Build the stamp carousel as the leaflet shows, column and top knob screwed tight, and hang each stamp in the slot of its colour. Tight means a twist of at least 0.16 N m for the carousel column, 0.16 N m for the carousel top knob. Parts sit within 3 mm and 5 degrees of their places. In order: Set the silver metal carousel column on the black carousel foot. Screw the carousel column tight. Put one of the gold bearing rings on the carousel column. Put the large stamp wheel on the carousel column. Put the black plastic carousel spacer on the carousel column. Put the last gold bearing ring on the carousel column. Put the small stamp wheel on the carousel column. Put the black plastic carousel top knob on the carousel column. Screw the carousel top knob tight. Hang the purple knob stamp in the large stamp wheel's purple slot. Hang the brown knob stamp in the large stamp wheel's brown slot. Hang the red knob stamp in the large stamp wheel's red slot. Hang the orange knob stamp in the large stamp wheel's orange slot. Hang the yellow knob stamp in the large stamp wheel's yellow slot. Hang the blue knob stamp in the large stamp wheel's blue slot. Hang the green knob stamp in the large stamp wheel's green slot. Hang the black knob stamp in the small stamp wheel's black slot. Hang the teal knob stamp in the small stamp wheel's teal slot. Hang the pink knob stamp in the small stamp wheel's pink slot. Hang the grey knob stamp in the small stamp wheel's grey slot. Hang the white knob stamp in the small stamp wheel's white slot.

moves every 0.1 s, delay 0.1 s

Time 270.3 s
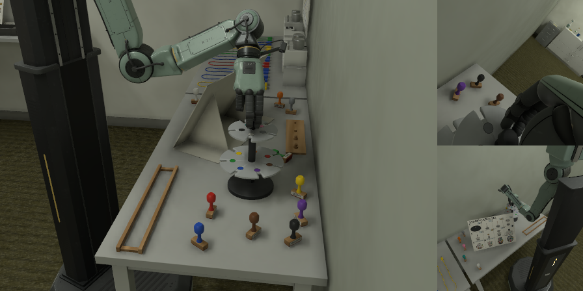C528 R521624522499600500493500400032t519531648i530582650m509584650r487551567e438594557

R500500500500498500500t500499500m500499500r500498506
R500500500500483500500r500499508
R499500500501466500500r500499507
R498500500501460499500r500499506
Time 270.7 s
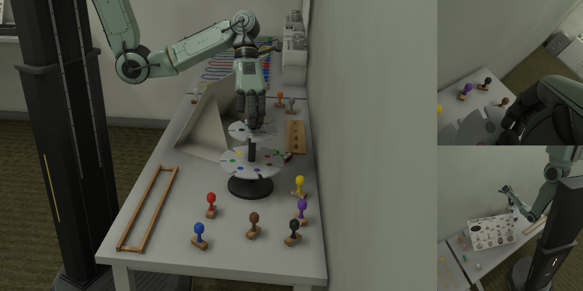C528 R521624523499600500511500401034t519530648i530583650m509583650r487550574e435595557

R498499499500461499500r500499504
R499500500500462499500r500499503
R500500500500464499500
R500500500500466499500r500500501
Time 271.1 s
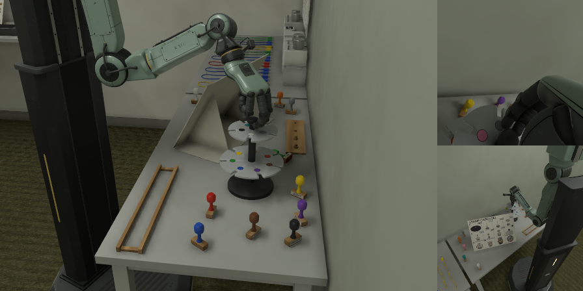C528 R521624523499600500564501424034t519530648i530583650m509583650r487548579e421597556

R499500499500467499500
R499499499500468499500
R499499499501468499500
R500500499501469499500
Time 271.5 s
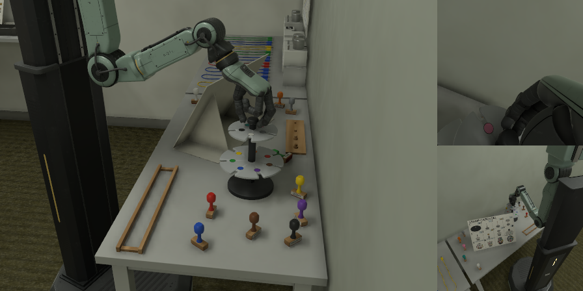C528 R520624522499600500593501464034t519530648i530583650m509583650r487548580e416597557

R501500499501468499500
R500500499500467500500
R500500499500466500500
R500500499501463500500
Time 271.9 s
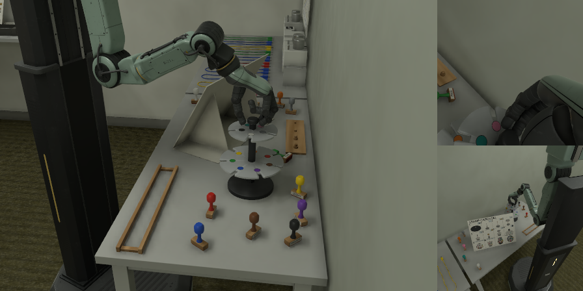C528 R520624522500600499599500513034t519530648i530583650m509583650r487548580e420597554

R500500499501460500500
R501500498501458501500
R501499498500455501500
R501499499500459501500
